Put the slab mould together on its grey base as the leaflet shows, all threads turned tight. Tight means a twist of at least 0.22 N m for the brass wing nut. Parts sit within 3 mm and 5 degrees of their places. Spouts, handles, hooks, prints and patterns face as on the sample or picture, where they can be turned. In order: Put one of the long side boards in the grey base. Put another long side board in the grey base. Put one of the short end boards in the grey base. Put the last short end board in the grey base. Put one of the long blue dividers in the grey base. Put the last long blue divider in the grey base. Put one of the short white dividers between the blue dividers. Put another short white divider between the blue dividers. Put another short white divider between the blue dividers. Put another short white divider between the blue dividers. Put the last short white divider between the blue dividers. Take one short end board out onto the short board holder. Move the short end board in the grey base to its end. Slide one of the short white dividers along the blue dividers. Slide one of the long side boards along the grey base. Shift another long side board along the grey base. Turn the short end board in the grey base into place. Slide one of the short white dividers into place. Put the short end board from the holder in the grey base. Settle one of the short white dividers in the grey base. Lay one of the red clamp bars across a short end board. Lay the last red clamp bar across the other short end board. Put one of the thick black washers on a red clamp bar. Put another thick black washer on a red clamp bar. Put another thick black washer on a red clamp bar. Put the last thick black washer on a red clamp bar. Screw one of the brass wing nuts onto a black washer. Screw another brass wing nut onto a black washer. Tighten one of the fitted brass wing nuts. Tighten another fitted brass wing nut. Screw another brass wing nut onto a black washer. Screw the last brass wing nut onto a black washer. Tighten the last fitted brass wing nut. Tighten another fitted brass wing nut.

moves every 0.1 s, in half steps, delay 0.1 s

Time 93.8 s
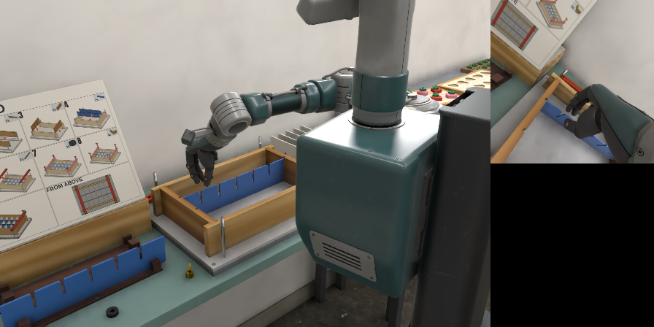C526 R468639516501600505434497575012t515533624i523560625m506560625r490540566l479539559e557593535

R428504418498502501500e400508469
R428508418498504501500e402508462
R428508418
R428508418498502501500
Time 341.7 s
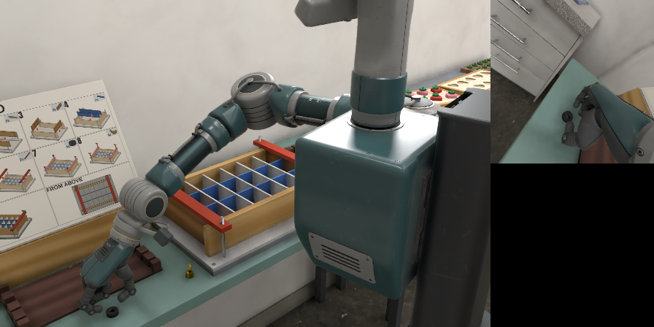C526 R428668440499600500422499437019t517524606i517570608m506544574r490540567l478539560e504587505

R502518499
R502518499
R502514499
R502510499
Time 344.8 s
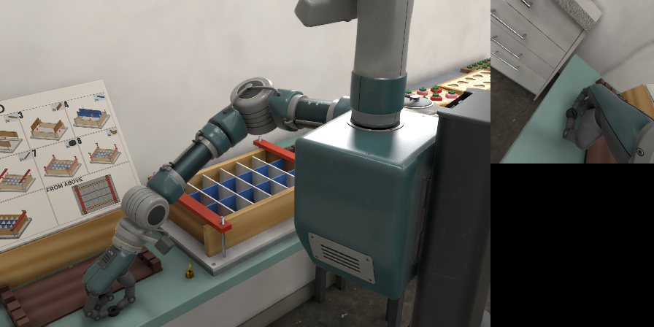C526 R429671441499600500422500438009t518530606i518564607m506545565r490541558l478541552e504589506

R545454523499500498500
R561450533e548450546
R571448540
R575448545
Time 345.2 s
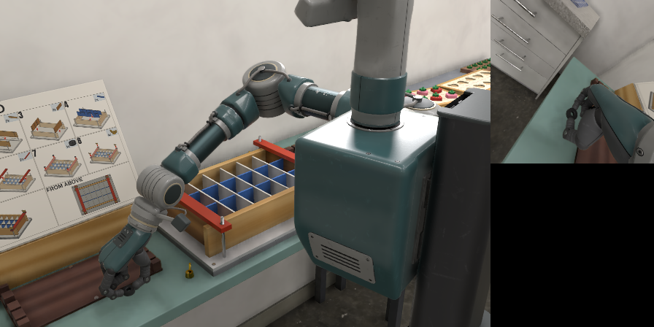C526 R438662447499600500422500438009t518530606i518564607m506545565r490541558l478541552e512581514

R576448547
R576448547e581462546
R574448548e589464543
R574448548e594468538
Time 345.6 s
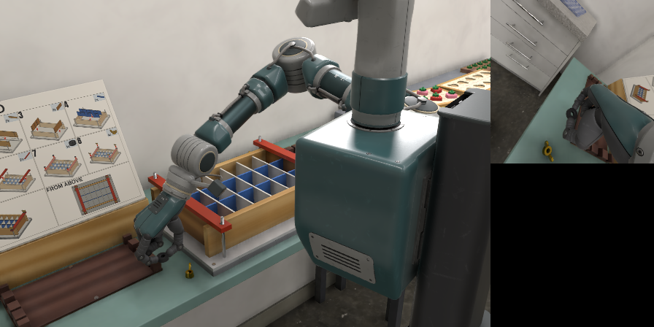C526 R455651458499600500422499438009t518530606i518564607m506545565r490541558l478541552e529572525

R574450548e601474533
R572454549e603486528
R569460547e601494521
R559474540e586500515
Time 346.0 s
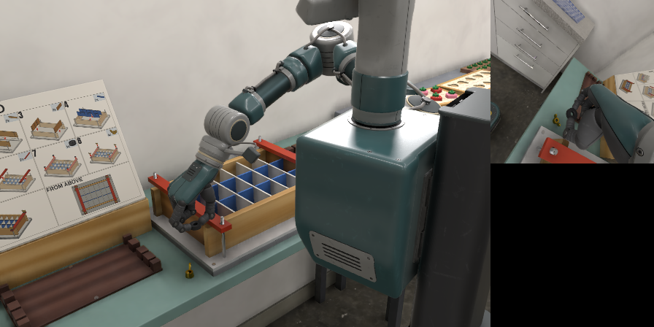C526 R471640469499600500422499438009t518530606i518564607m506545565r490541558l478541552e551566532

R545490530e566504509
R529504518
R518512509
R508514504
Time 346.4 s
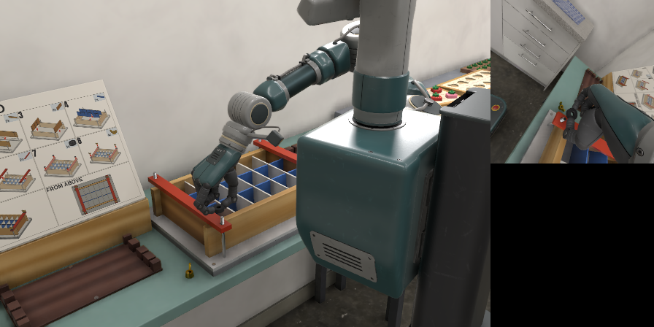C526 R481637476499600500422500438009t518530606i518564607m506545565r490541558l478541552e565566534

R502510499
hold
hold
hold
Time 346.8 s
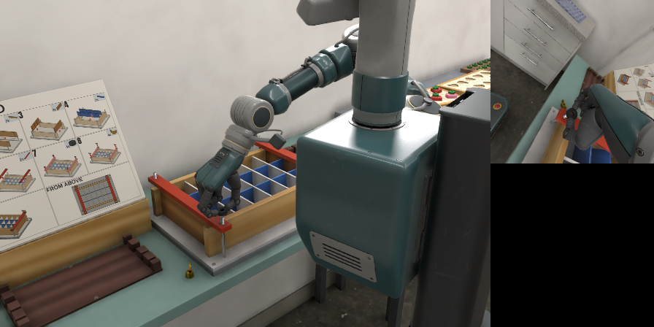C526 R482639477500600500422500438009t518530606i518564607m506545565r490541558l478541552e566568535

hold
hold
hold
hold
R499500496
hold
hold
hold
R501500496
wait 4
R501502497499500498500
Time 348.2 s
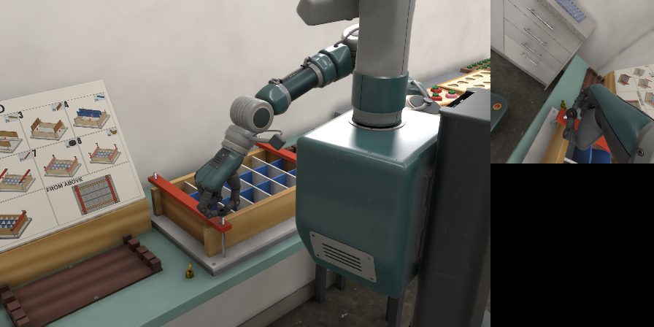C526 R482639477500600500422500438009t518530606i518564607m506545565r490541558l478541552e566568535

R501506497499498496500
R501508496498498494500
R501508496501500496500
R501508496501500497500
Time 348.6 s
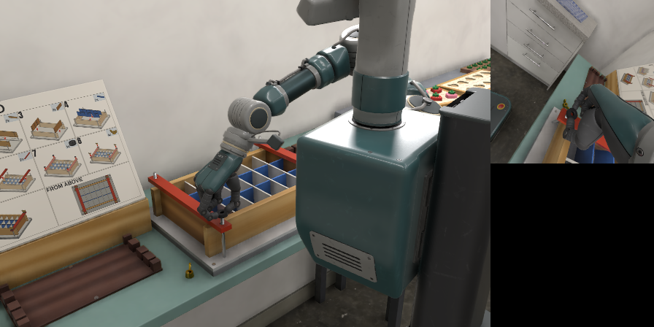C526 R482640477503600499422502437009t518530606i518564607m506545565r490541558l478541552e565568535

R503508495
R501510497
R501510497
R501510497
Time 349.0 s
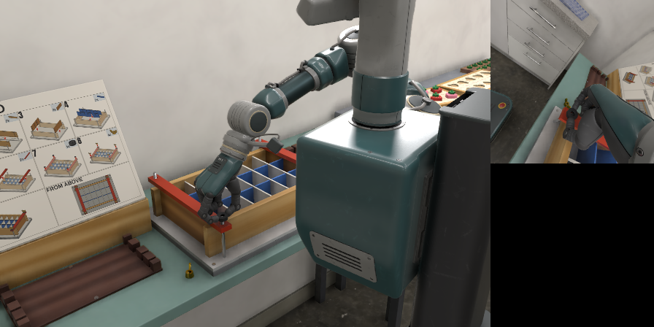C526 R482643477503600500422503437009t518530606i518564607m506545565r490541558l478541552e564569535

R501510496
R501510496
R501508496
R501506497
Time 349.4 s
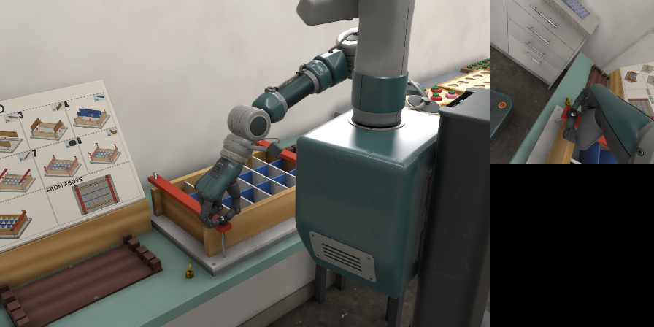C526 R482645477504600500422503437009t518530606i518564607m506545565r490541558l478541552e564570535

hold
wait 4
Rt500501500i501495498r500501500
hold
hold
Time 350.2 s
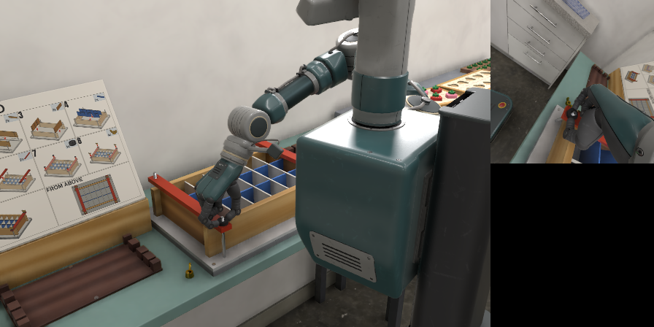C526 R483645477503600500422502437009t518530606i518564607m506545565r490541558l478541552e564570535

Ri500497499
R501498497t500500499i500499500r500499500
Rt500499500i500501500
Rt500498500i500502500
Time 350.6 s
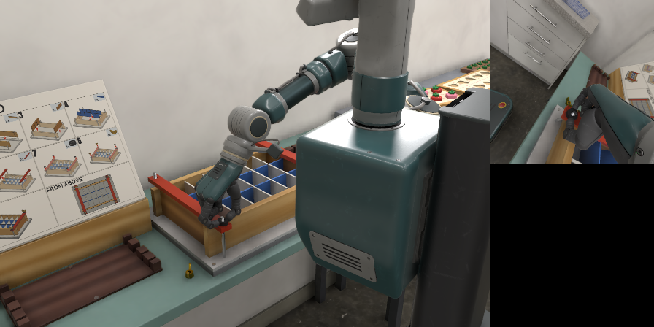C526 R483645477504600500422503437010t518530606i518564608m506545565r490542558l478541552e564570535

Rt500497500i500502500
Rt500497500i500503500
Rt499496500i499505500m500499503r500500502l500499502
Rm500500506r500498503l500500503
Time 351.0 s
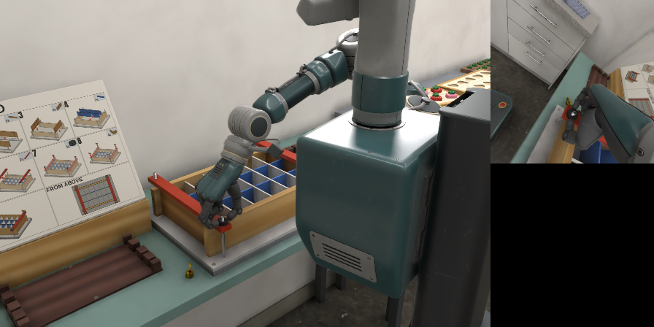C526 R483645477504600500422503437014t518527606i518567608m506545565r490541558l478541553e564570535

Rm500500506r500499506l500499503
Rt500499500m500500506l500500503
hold
R499498496r500500502l500500502
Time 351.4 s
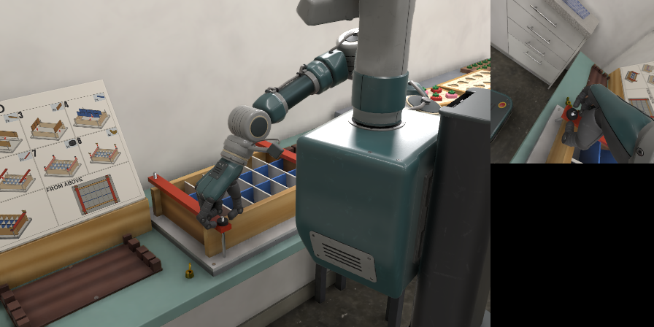C526 R483645477503600500422503437019t517524606i517571608m506544571r490540563l478540556e564570535

R499496496m500500501r500500502
R501494497
R502488499m500500501l501500501
R505478503500502500500
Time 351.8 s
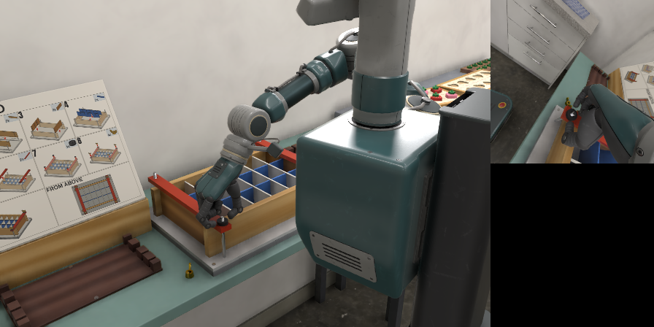C526 R483644477503600500422503437019t517523606i517571608m506544574r490540566l478540558e564570535

R514470510
R527468521500502500500l500499501
R543472537500504500500
R557480553500506500500
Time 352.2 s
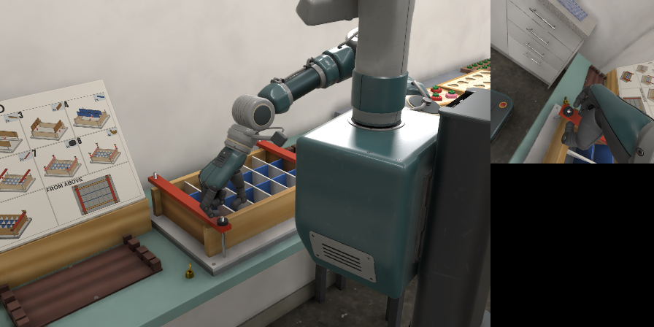C526 R486639480503600500422502438019t517523606i517571608m506544574r490540566l479540559e570569535

R568488562500506500500e609520487
R574496569500506500500e615528478
R575498573502508499500e614534470
R576500575502508499500e606536462
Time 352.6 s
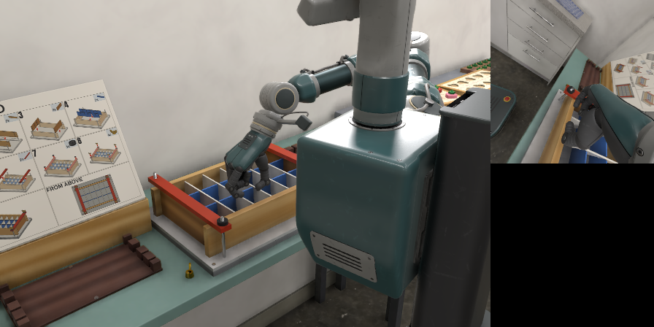C526 R500636494502600499419502442019t517523606i517571608m506544574r490540566l478539559e594574532

R575500573500508500500e599536456
R577500572500508500500
R577500572502506499500
R576502575502506499500
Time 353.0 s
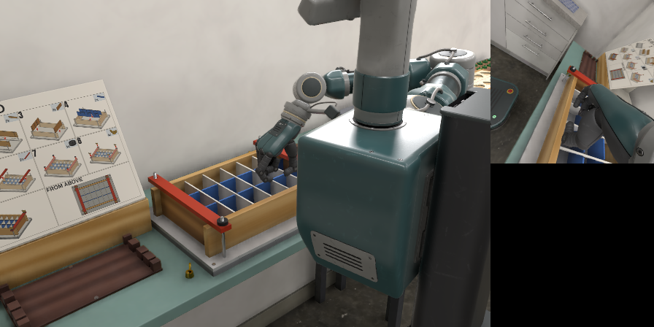C526 R517636510502600499415501447019t517523606i517571608m506544574r490540566l478539559e616582523

R576504575502506499500
R576506575502506499500
R574506575502508499500
R574508575502508499500e530522468
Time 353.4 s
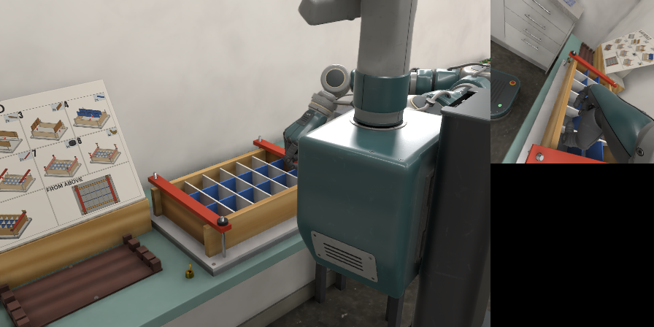C526 R534637527501600500413501451019t517523606i517571608m506544574r490540566l478539559e628588513

R576508575500506500500e520520477
R574506575500506500500e514516483
R573510573502506499500e509508489
R573512571502506499500
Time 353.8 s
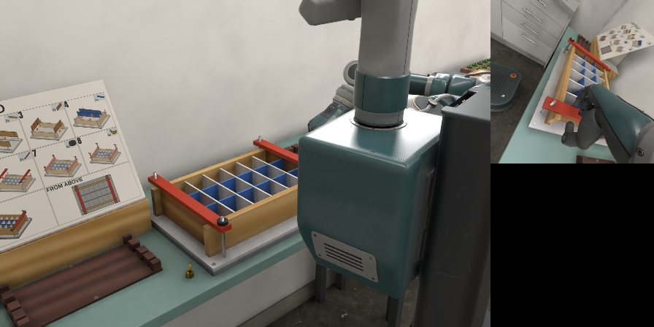C526 R550639544500600500410500456019t517523606i517571608m506544574r490540566l478539559e633592508

R575518571
R572526569502504499500
R569536566
R570544564
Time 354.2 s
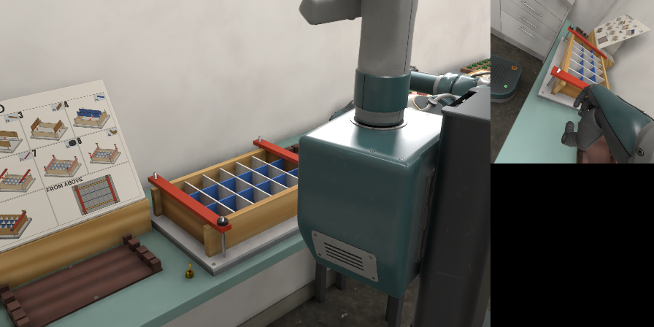C526 R566643561500600500409500459019t517523606i517571608m506544574r490540566l478539559e634591508

R568548562
R567552561
R564552557502502499500
R558550551
